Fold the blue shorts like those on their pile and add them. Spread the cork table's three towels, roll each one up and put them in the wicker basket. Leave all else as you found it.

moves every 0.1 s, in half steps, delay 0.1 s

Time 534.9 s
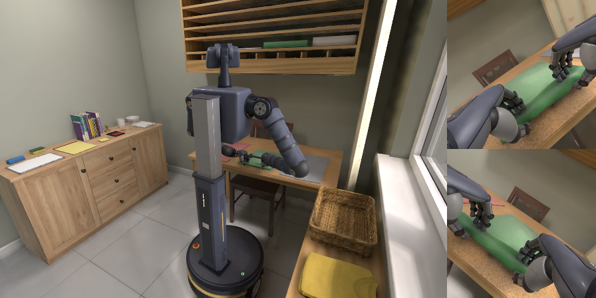C523 R567686600498592539531463588022t515528624i521566625m504565625r488566622l473568609e588631486 L538686616534592518439537430023t515472624i521434625m504434625r487434621l472432609e444628638

R506494510481500511500t500504500i500495500m500495500r500495500l500495500 L504494510481500511500t499496500r500505500l500505500
R509494512473500515500t500504500i500495500m500495500r500495500l500495500 L507494512473500515500t499496500i500504500m500505500r500505500l500505500
R506496510471500515500t500504500i500495500m500495500r500495500l500495500 L505496512471500515500t500496500i500504500m500505500r500505500l500504500
R504496506471500515500t500504500i500495500m500495500r500495500l500495500 L502496508473500515500t500495500i500504500m500505500r500505500l500504500
R504496504471500517500t500504500i500495500m500495500r500495500l500495500 L502494506473500517500t500495500i500504500m500505500r500505500l501504500e511474527
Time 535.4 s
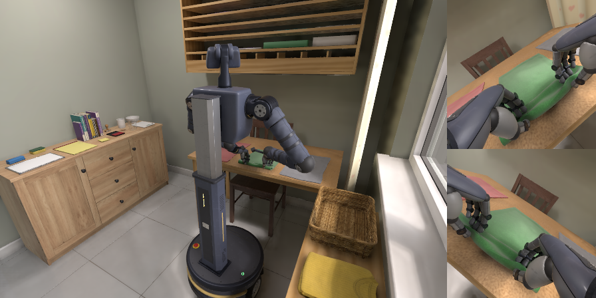C523 R568685601488597521534484593009t515534624i521558626m504558625r488558622l472560609e597629494 L538685618524597500436516425011t515466625i521439625m504441625r487442622l472440609e445624643

R504496504471500517500t500505500i500494500m500494500r500494500l500495500 L502496506471500517500t500495500i500504500m500506500r500505500l501504500
R502498504473500515500t500505500i500494500m500494500r500494500l500495500 L502498506473500515500t500494499i500505500m500506499r500505500l500504500
R500500502484500509500t500507500i500493499m500494500r500494500l500495500 L500498502484500509500t500493499i500505500m500507499r500505500l500504500
Rt500509499i500492498m500493499r500494499l500495500 Lt500492499i500506500m500507499r500506500l500504500
Rt500510497i499493498m500496498l500496500 L498500498t500496499i500507499m500503499l500505500
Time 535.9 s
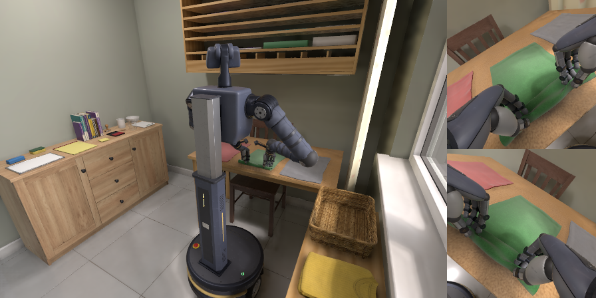C523 R568684602477597501534507594003t515535626i522553626m504553627r487550622l472552609e604626504 L539684618513597480436493424005t515464626i521443626m504445627r487449622l472446609e447619649

Rt501515495i498491497m501494497 Li500508498m500502498l500505500
Rt501520493i498489496m501493496 Li500508498
Rt501520494m501493497 Lt500489497i499504498m500505498
R500500500 Lt501485496i499506498m500506498
R500498500498500502500 L500498500498500502500t501481494i499508497m501506498
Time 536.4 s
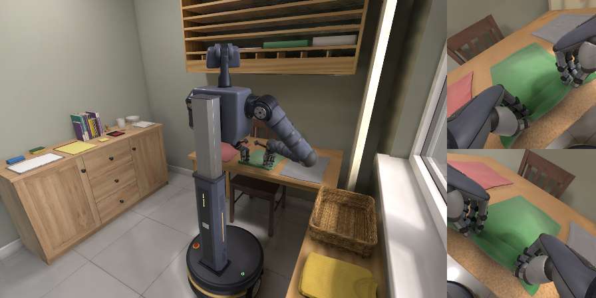C523 R568684601477597501534507594002t515535626i521551626m504552627r487547621l472549609e604626504 L539684618513597480436493424003t515465626i522447626m504447626r487452622l472451609e447619649

R504492506492500504500 L502494506492500504500
R509488512486500507500e520490531 L507488512486500509500
R511486517484500509500 L509484516484500509500
R513486519484500509500 L511484517484500509500
R515488521484500509500 L511488519484500509500
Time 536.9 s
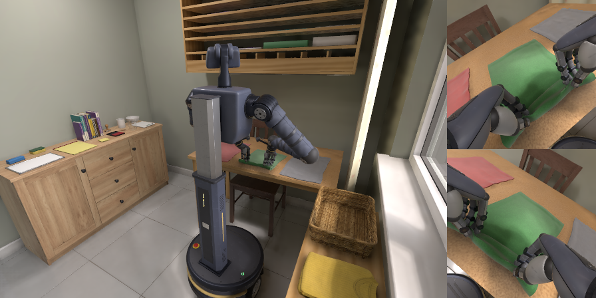C523 R570682604471595492534518592002t515535626i521551626m504552627r487547621l472549609e607625509 L540681620507595471436482425002t515464626i522447626m504447626r487452622l472451609e449616651

R515490523484500509500 L513490521484500509500e519476521
R515492525485500511500 L515494523485500511500
R517496527485500511500 L515496525485500511500
R517500527484500509500 L515500525484500509500
R517502527484500509500 L515502523482500509500
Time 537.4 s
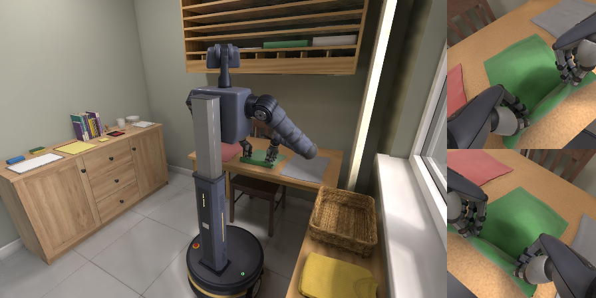C523 R573680610463590478531535588002t515535626i521551626m504552627r487547621l472549609e610624520 L543679626499590457439465429002t515464626i522447626m504447626r487453622l472452609e453611656

R515504525484500509500 L513504523484500509500
R515506523484500507500 L513506523486500507500
R513508521488500505500 L513506519488500505500
R511508517492500504500 L511506515492500504500
R507508512 L507508512
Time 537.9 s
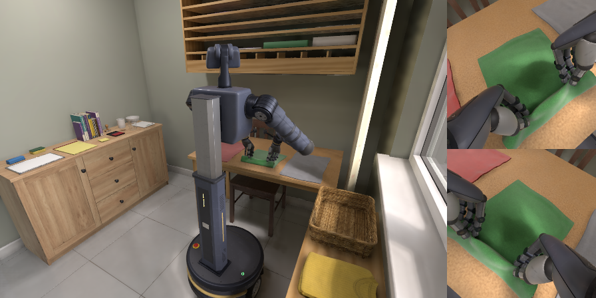C523 R577681616457584466528548583002t515534626i521550626m504552627r487547621l472549609e609623532 L547681631493584446442452434002t515464626i522447626m504447626r487453622l472452609e458608658

R506508508 L504508508
L502506504
hold
R500500500
hold
R502500500502500498500t501519494i499492497m500494497r500501500 Li498507497l500499500
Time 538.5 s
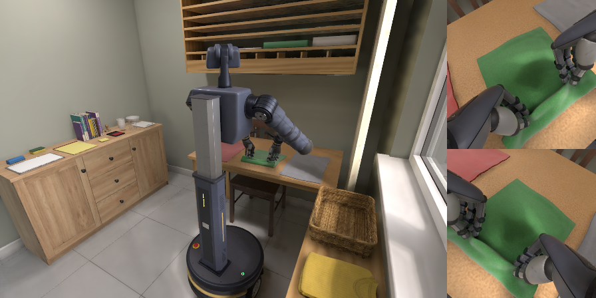C523 R578682617456583466528549583002t515534626i521550626m504552627r487547621l472549609e608623534 L548682633492583445442451434002t515464626i522447626m504447626r487453622l472452609e460609657

R502502504508500496500t501510496i500500499m500502498r499508501l498507501 L502502502508500496500t500492497i499500499m499498499r499493501l498493501
R502504506514500493500t500495498i500513502m500513500r499520502l498518501 L504504506514500491500t500507499i500486501m499489500r499482501l498481502e496498500
R502502506519500489500t500485499i500521501m501517500r500521501l500525500 L504502506519500489500t500517499i500482499m500478500r499475500l500479501
R502498506523500487500t501484499i500520499m500520500r500520500l501516499 L504500504523500487500t500519499i499483499m500482499r500480500l501483499
R500500504523500487500i500515498m500512499r501510499l501508499 L502500500523500487500t500512500r501490499
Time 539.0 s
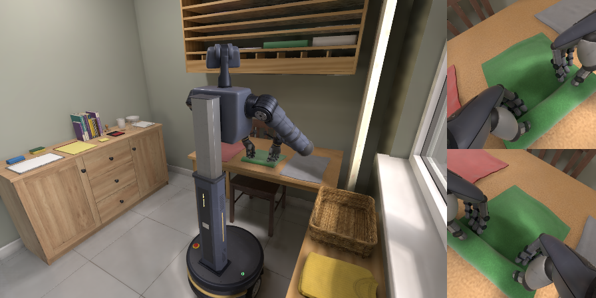C523 R579683619462589476531537588024t515526625i521563628m504566626r487567623l471570610e608624531 L549683634498589455439463430027t515473625i521432626m504431626r486432623l471432611e459609657

R500500504523500487500t500496499r501505499l501505499 L502498502523500487500i500496500m500498499r501496499l501493499
R500500502521500487500i500504500 L502498502521500487500
R498496502521500487500 L502496500521500487500
R498492500519500489500 L500494498519500489500t500499500
R498488496516500491500e503498478 L498490496516500491500
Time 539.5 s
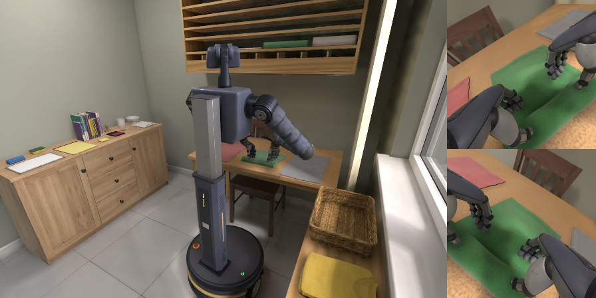C523 R579683621473596495534514593041t515519624i521574626m504575625r488574622l472577609e607626523 L550682635509596475436486424041t515481625i521425626m504426625r487425622l472423609e455612655

R496484494510500496500 L498486494510500494500
R494484492506500498500 L498482492506500498500
R491484486504500498500 L493482486504500498500
R489484485504500498500 L491484482e496496502
R493490488 L493490488502500498500
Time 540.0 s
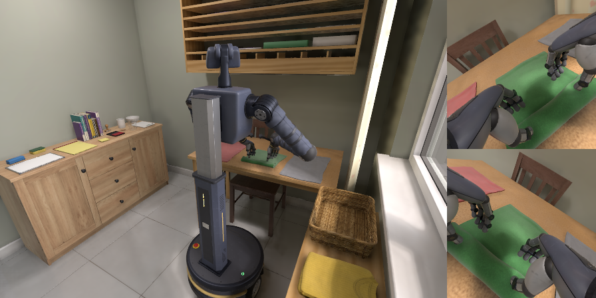C523 R578678618477597503534505594041t515519624i521574626m504575625r488574622l472577609e608625518 L549678633514597482436495424040t515481625i521425626m504426625r487425622l472423609e453614654

R498496496
R500500500
hold
R498500496502500498500t500504501i500496500m500496500r500496500l500496500 L498500496502500500500t500496500i500504500m500504500r500504500l500504500
R489498479512500491500t500504500i500497500m500499500 L489498481514500493500t500495499i500503499m500501500
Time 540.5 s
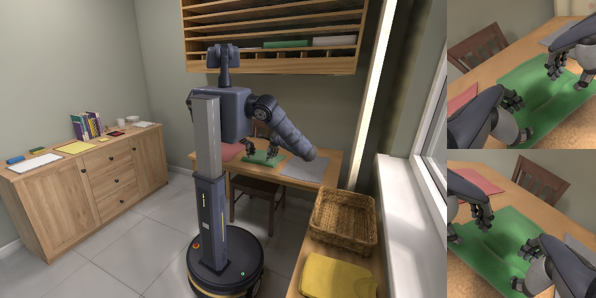C523 R577678618478597504534504594040t515519624i521574626m504574625r488574622l472577609e608625517 L548677632514597483436496424040t515480625i521425626m504426625r487425622l472423609e452613654

R480496463523500487500i500497500m500497500 L482496467523500487500t500497500i500503500m500503500
R480500461527500485500t500504499i500497499 L482500467527500485500t500497500i500502500m500501500
R482508467527500485500t500507499i500495499m500497499 L487510473527500485500t500493499i500504500m500502500
R487520473525500487500t500501500i500499500m500499500 L489522479525500485500t499501500i500501500e493530472
R489528479523500487500t500498501i500502501 L491528482521500487500
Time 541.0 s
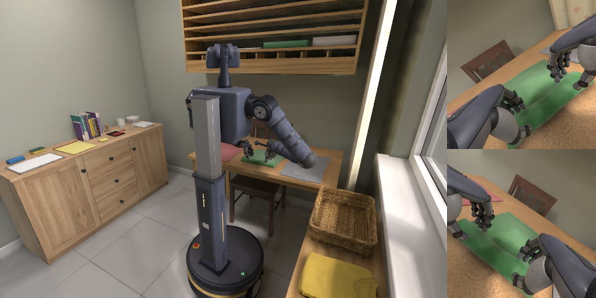C523 R573678610490596524533480592027t515527623i521568625m504570625r488571622l472573609e602628503 L545678626526596504437520425028t516473624i521431625m504429625r487429622l472427609e449620648

R493530486519500489500 L495528488517500489500
R496526494514500493500i500501500 L498526494514500491500i500499500
R498520500508500496500 L500520500508500496500
R502514502 L500512502
L500506502
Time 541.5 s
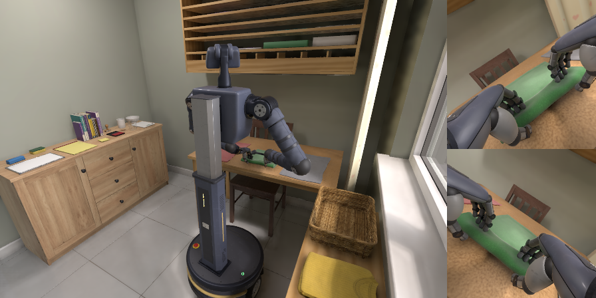C523 R572685608497593537531466589032t515523625i521570625m504570625r488571622l472573609e592632494 L544685624533593516439534429032t515477624i521430625m504430625r487429622l472427609e448626642

R500502500
hold
hold
R502502504508500496500t500506500i500495500m500495500r500495500l500495500 L502502504510500496500t500495500i500505500m500505500r500505500l500505500
R504502506517500489500 L502502506517500489500
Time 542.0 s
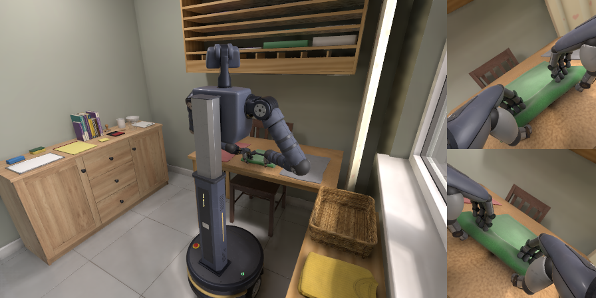C523 R573685608498593538531465588032t515524625i521570625m504570625r488570622l472573609e592632494 L544685625534593517439535429032t515477624i521430625m504430625r487429622l472427609e448626642

R504502504519500489500t500506500i500495500m500495500r500495500l501494500 L500502504519500489500t500495500i500505500m500505500r500505500l500505500
R502500502516500491500t500505500i500495500m500495500r500495500l501495500e463510486 L500502504516500491500t500496500i500505500m500505500r500505500l500505500
R504496506500500500500t500504500i500495500m500495500r500495500l500495500 L502500508498500500500t500496500i500505500m500505500r500505500l500505500
R508494508483500511500t500505500i500495500m500495500r500495500l500496500 L504494510481500511500t500496500i500505500m500505500r500505500l500505500e503482522
R508494510473500515500t500505500i500494500m500495500r500495500l500496500 L505492512473500515500t500496500i500506500m500505500r500505500l500505500e506476530
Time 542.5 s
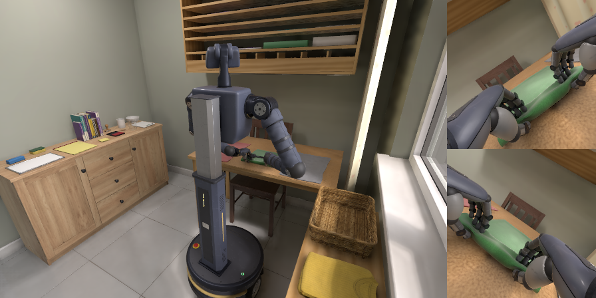C523 R574685610502589545529456585015t515532625i521562626m504562626r488562622l472564609e585634491 L545685626538589524441543432016t515469624i521438626m504439625r487438622l472436609e448627640

R506494508471500515500t500506500i500494500m500494500r500495500l500496500 L504494510471500517500t500496500i500506500m500505500r500505500l500505500e505474528
R504494506471500515500t500506500i500493500m500494500r500495500l500496500 L502494508471500517500t500495500i500506500m500505500r500505500l500505500e505476524
R504496506471500517500t500508499i500493499m500493499r500495500l500496500 L500494506473500517500t500495500i500507500m500505500r500506500l501505500e507476524
R504498504471500517500t500505499i500491499m500492499r500495500l500496500 L502496506473500515500t500494500i500508499m500506500r500506500l501506500
R504498504473500515500i500491498m500492498r500494500l500495500 L502498506473500515500t500493499i500509497m500507499r500506500l500506500
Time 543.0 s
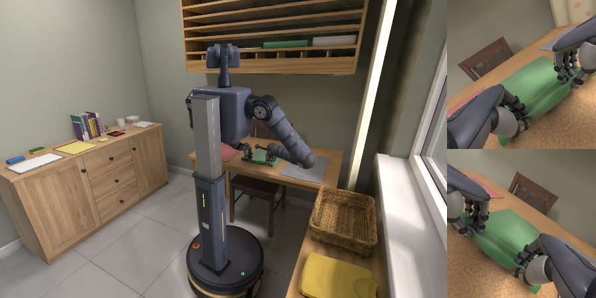C523 R575684611487597520534485593008t515533626i521556627m504556627r488555622l472558609e602628503 L545684628523597499436515425007t515466625i522444627m504444626r487445622l472444609e449621647

R502498502482500509500t500511497i499495498m500496498r500493499l500492500 L500500502483500511500m500507499r501507499l500505500
Rt500518495i499493497m501496497 Lt500494499i499504499l500504500
Rt501523494i499492497m501495497 L498500498t500489497i499506498m500503498
Lt501484495i498509497m501504497
Rt501520494 Lt501481494i499510496m501506497
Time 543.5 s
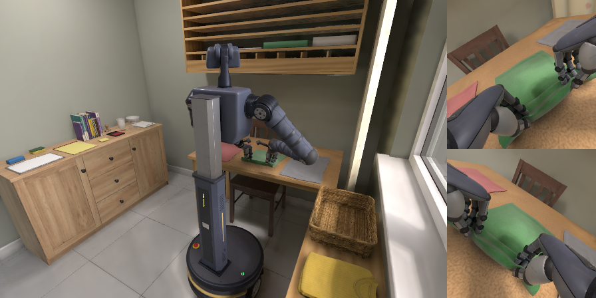C523 R575683611482598510534496594006t516535626i522555627m504556627r487549622l472549609e606626509 L546683628518598489436503424003t515466626i522447626m503447627r488452622l472451609e451618650

hold
Ri498490496 Lm500506497r500501500
R502498500496500502500 L500500500498500500500
R504492504490500506500 L502492506490500504500
R508486510482500509500 L507486512483500511500
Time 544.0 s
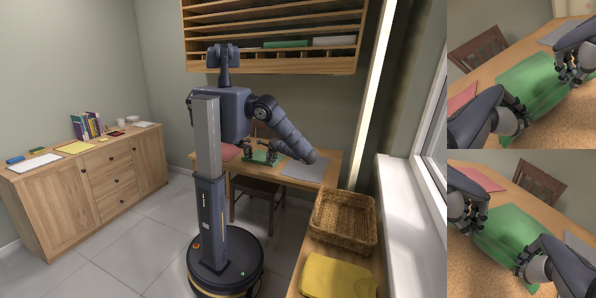C523 R575683611481598508534499594005t516535626i521555626m504556627r487549622l472549609e606625509 L546683628517598488436502424002t515464626i522447626m503447626r488452622l472451609e451618650

R511484515481500511500 L509484516481500513500
R513484519481500511500 L511486519481500511500e517470523
R515486521479500511500r500499500 L511486521481500511500
R515490523479500511500 L513488523481500511500
R517494525481500511500 L515492525481500511500
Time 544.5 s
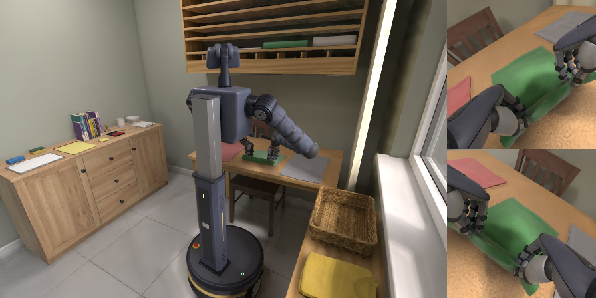C523 R578679615471595491533519592005t516535626i521555626m504556627r487548622l472549609e611622519 L548679632507595470437481425002t515464626i522448626m503448626r488453622l472451609e454611655

R517496525481500511500 L515496525481500513500
R517498525481500511500 L515500525481500513500
R519502525481500511500 L515502525481500511500
R517504525481500511500 L515506525481500511500
R515506523483500511500 L513508523483500511500
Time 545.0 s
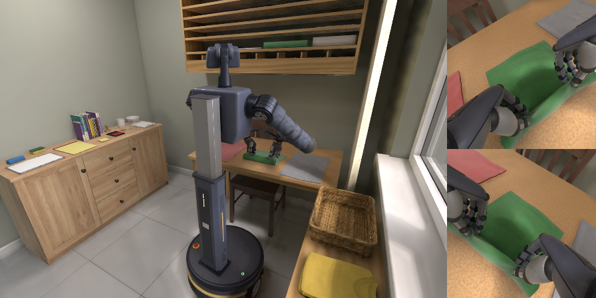C523 R582679621461588474530539587005t516535626i521554626m504556627r487547622l472549609e611620532 L552679638497588453440461430001t515464626i522448626m503448626r488453622l472451609e460607659

R513508519486500509500 L511508519486500509500
R511510515490500504500 L511508515492500504500
R509510512 L507510512
R506508506 L504510508
R504504502 L502504504500500500500
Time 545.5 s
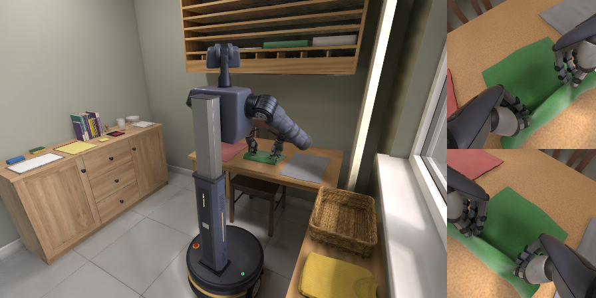C523 R584681625456583465527549583005t516535626i521554626m504556627r487547622l472549609e609619542 L555681642493583445442451434001t515464626i522448626m504448626r488453622l472451609e466606659

L500500502
hold
hold
R502502504506500496500t501518494i500491497m500494497r500501500l500501500 L500502504506500496500t501484495i498509497m501503498r500499500l500499500
R504504506514500491500t500508497i500500499m500502499r499508501l498508502 L504504506514500493500t500494498i499500500m500496500r499492501l497492501e496496502
R502502506519500489500t499493499i500513501m500513500r499520501l498520502 L504502504519500489500t500508499i499486500m500486500r499479501l498482501
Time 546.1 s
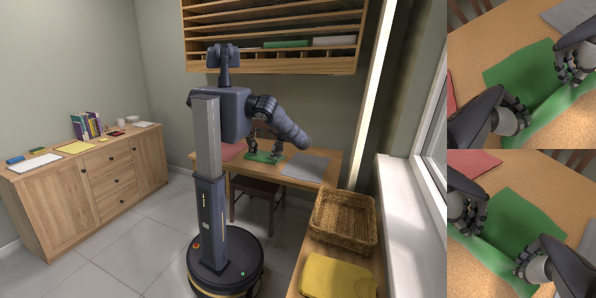C523 R585682626457584467528547584005t516535626i521554626m504556627r487548622l472549609e609620542 L555682642494584446442453434001t515464626i522448626m504448626r488453622l472451609e466607658

R502500504523500487500t499484499i500518500m500517499r499523500l500521500 L504500504523502487500t500517499i499481500m500482500r499476500l499477500
R500500504525500487500t499482499i500517499m500515499r501515499l502518499 L502500502523500487500t500518499i499482499m500487499r501484500l501484499
R500500504523500487500t500488499i500509498m500508499r501508499l502509499 L504500502523500487500t500511500i500488499m500489500r501491499l501492499
R498498504521500487500t500496499i500503499r501505499l501505499e503504474 L502500502521500487500t500503500i500495499m500494500l502495499
R498496502521500489500 L502496500519500487500
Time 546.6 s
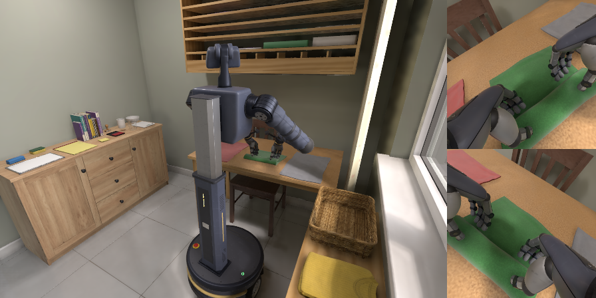C523 R586682628468594485532525591040t515519625i521574626m504574625r487571622l472575610e610622534 L557682644503594465437475426038t515481624i521427626m504429625r488427622l471427610e463608658

R498494500520500491500t500501500r500502500 L500492498519500489500
R498490496516500491500 L500490496518500491500
R496484494512500493500 L498486494512500493500
R494482492 L496482490506500496500
R491482488504500498500 L493482486504500498500
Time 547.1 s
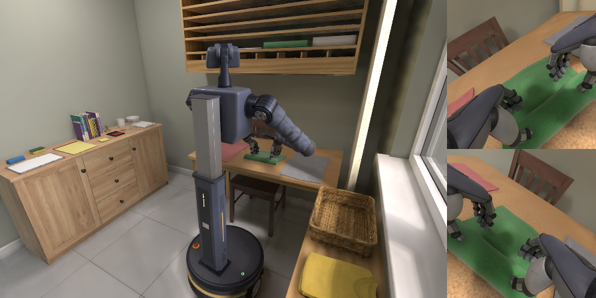C523 R585680628477597501534507594040t515519624i521574625m504575625r487575622l472577609e610623527 L557680644512597480436493424040t515481625i521425625m504425625r488425622l473423609e459611656

R489484485504500498500 L491484484502500498500e494496502
R491490488 L493490488502500498500e496494504
R498496496 Le500498502
hold
hold
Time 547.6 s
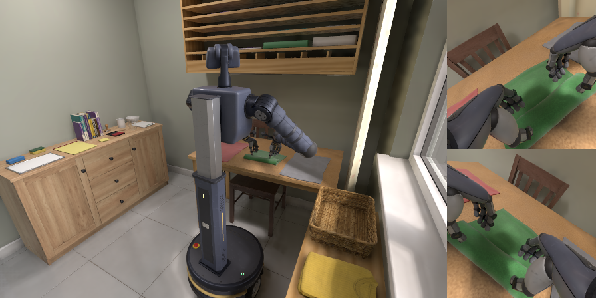C523 R584677626478597503534505594040t515519624i521574625m504575625r487575622l472577609e610623524 L555677642514597483436496423040t515481625i521425625m504425625r488425622l473423609e457610656

R491496484514500491500t500504500i500496500m500496500r500496500l500497500 L491498482514500493500t500497500i500504500m500504500r500503500l500503500
R482494467529500483500i500498500m500499500 L482494467529500485500t500494499i500502500m500501500
R478498463535500480500t500503500i500497500m500497500 L480498463535500480500t500497500i500502500m500503500
R482508469535500480500t500503500m500499500 L485506471535500480500t500496500i500501500m500501500
R487522477533500482500t500507499i500496500m500497500 L489522479531500480500t500494499i500503500m500502500
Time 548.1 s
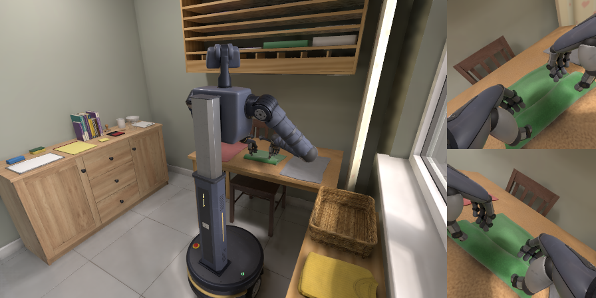C523 R581676621488597520534485593034t515523624i521572625m504573625r487571621l472574609e607626513 L553676637523597499436515424034t515476624i521428625m504428625r488428622l472426609e454616652

R489532481529500485500t500499500i500499500m500499500 L491532482529500483500t500501500i500501500e492536466
R491532488523500487500i500501500 L493532486523500487500e499528472
R494530492517500489500e453524474 L498528492517500489500e501522478
R498524496510500494500i500501500 L500522498510500494500
R500516500504500498500 L500514500504500498500
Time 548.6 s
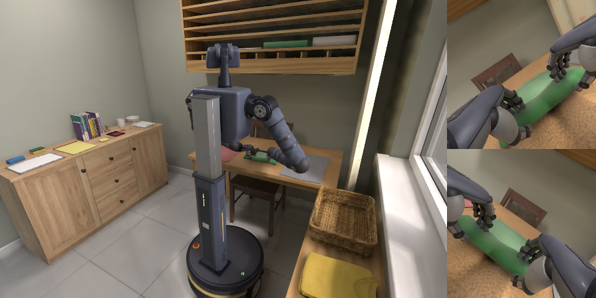C523 R579683618501590543530459586033t515523624i521571625m504571625r487571621l472574609e593633500 L551683634537590522440541431032t515476624i521429625m504430625r488428622l472426609e452624644

L500506502
hold
R500500500 L500500500
hold
R502500502502500498500t500504500i500496500m500496500r500496500l500496500 L500502500502500498500t500496500i500504500m500504500r500504500l500505500
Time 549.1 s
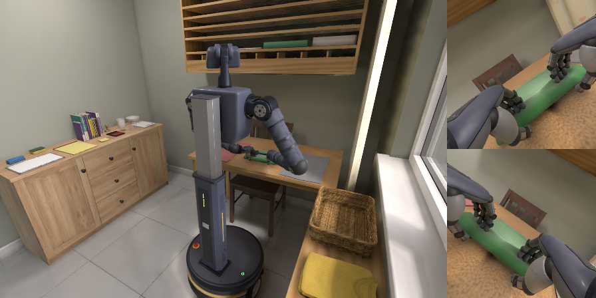C523 R579685618501590544529457586033t515523624i521571625m504571625r487571621l472574609e591634499 L551685634538590524441543432033t515477624i521429625m504430625r488428622l472426609e452625643

R502500504512500493500t500505500i500495500m500495500r500495500l500495500 L502502504512500493500m500505500r500505500
R504502506521500489500i500495500m500495500r500495500l500495500 L502502506521500489500t500496500i500505500m500505500r500505500l500505500
R502502504525500487500t500504500i500495500m500495500r500495500l500495500 L500502504523500487500t500496500i500505500m500505500r500505500l500505500
R502502502521500487500t500504500i500495500m500495500r500495500l500495500 L498502504521500487500t499496500i500505500m500505500r500505500l500505500
R502498504502500498500t500504500i500495500m500495500r500495500l500495500e498502502 L500500506502500498500t499496500i500505500m500505500r500505500l500505500
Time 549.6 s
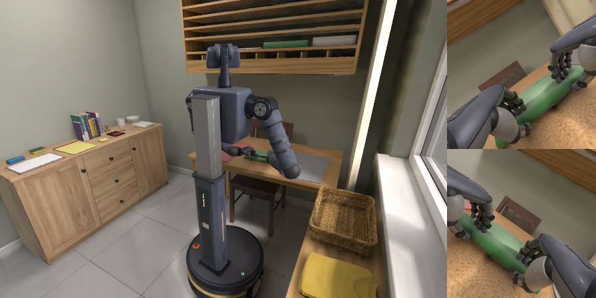C523 R580684619507583556525444579022t515528624i521565625m504565625r487565621l472568609e579639496 L552685635544583535444555438022t516472624i521435625m504435625r488434622l472433609e452628641

R504494508483502511500t500504500i500495500m500495500r500495500l500495500e597470523 L504494510482500509500t499496500i500505500m500505500r500505500l500505500
R510494507473502515500t500504500i500494500m500495500r500495500l500495500e620456538 L507492512473500515500t500496500i500506500m500506500r500505500l500505500
R510496503471500515500t500504500i500494500m500495500r500495500l500495500 L504492510473500517500t500495500i500506500m500506500r500505500l500505500
R506494504471500515500t500505500i500494500m500495500r500495500l500495500 L502492508473500517500t500494500i500506500m500506500r500505500l500505500e505474528
R502494504471500515500t500506500i500493500m500494500r500495500l500495500 L500494506471500517500t500493499i500507499m500507499r500505500l500505500e509474528
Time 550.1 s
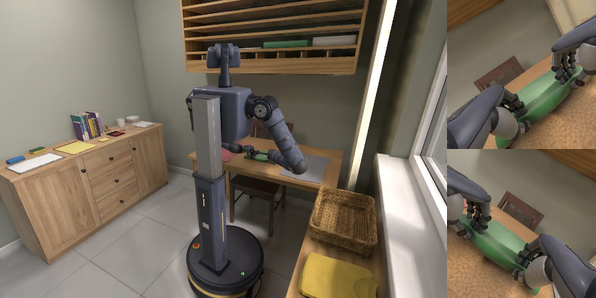C523 R582683621502589545529456585010t515532625i521557626m504557626r487557622l472559609e593634502 L553684637538589524441543432012t515469625i521441626m504442626r488442622l472441609e452624644

R504496504471500517500t500507500i500492499m500494500r500494500l500495500 L502496506471500515500t500492499i500508499m500508499r500506500l500505500
R504498504473500515500t500509499i500492498m500493499r500494500l501495500 L502496504475500515500t500495499i500508499m500508499r500506500l501505500
R502498502482498509500t500505499m500492499r500494499l501495500 L500498502485500511500t499496499i500508498m501503498r500506499l501505500
Rt500513497i499493498m501495498l500496500 Lt500491497i499506498m501505497r500505499
Rt500518495i499491497m501495497 Lt500485496i499506498m501506497
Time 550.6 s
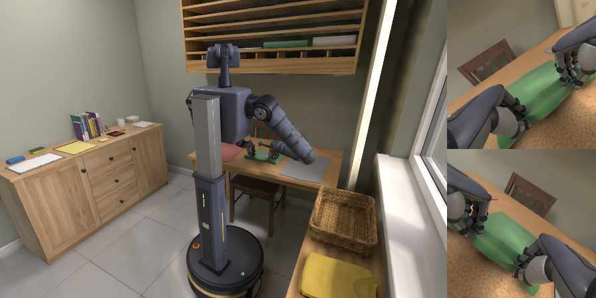C523 R582683621490597523533481592005t515532626i522551626m503552627r487550622l473552609e606626512 L553683638525597503437519425006t516469626i522448626m503447627r487450622l473449609e453619650

Rt501522493i498490496m501494496 Lt501480494i499507497m500507497l500501500
hold
hold
Rt501520494
R502498500496502502500 L500498502496500502500
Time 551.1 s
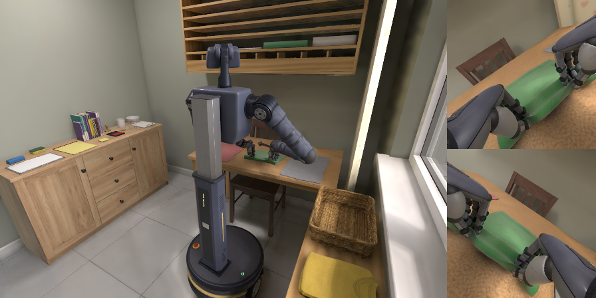C523 R582683621489597523533482593004t515533626i521552626m504552627r487548622l472549609e606626512 L553683637525597502436518425004t516468626i521450625m503448626r487452622l473451609e453619650

R506490506486502509500 L504492506486500509500
R511484511477500513500 L507486512479500513500e515470525
R515484515475500515500 L511484517475500513500e519464529
R515484517475500515500 L513484521475500515500
R515486519475500513500 L515486523475500515500
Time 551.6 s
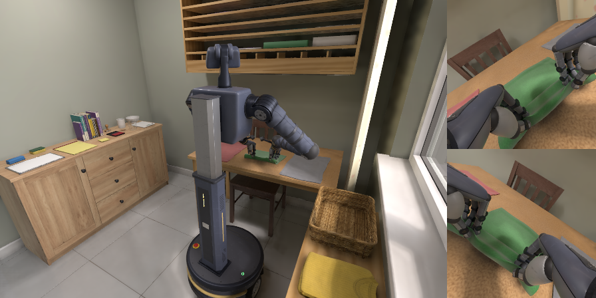C523 R583680622481598510535497594004t515533626i521552626m504552627r487547621l472549609e611622519 L554680639517598488436502424003t516468626i521451625m503449626r487453622l473451609e456614654

R515488521473500513500 L515488523475500515500
R517492523473500515500e513474557 L515494525475500515500
R519496525475500515500 L517498527475500515500m501506498
R519500525475500515500 L519500529475500513500
R517502525475498515500 L517502527477500513500
